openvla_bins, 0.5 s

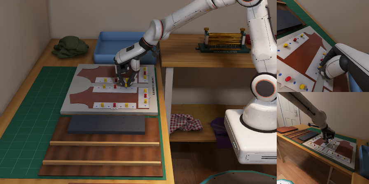R -58 -46 1699, -5 83 56, -100 -5 -2, 0, tips 21 52 176, 23 79 178, 9 64 89, -15 61 80, -31 59 72. Base. Camera 785, 1 -89 -46

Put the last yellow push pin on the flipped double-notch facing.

128 131 129 128 128 128 0 128 128 128 128 128 128 128 128 128 128 128 128 128 128 128 128 128 128
